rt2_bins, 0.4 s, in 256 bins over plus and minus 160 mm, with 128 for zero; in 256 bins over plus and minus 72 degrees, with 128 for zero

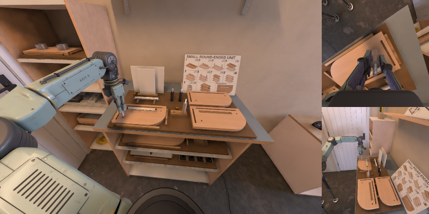R 667 269 109, 0 0 -100, 53 85 0, 20. Base. Head 5 40. Camera 241 7 488, 76 7 -64, 9 -100 0

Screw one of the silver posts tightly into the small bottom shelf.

0 128 128 122 128 128 130 255 128 128 128 128 128
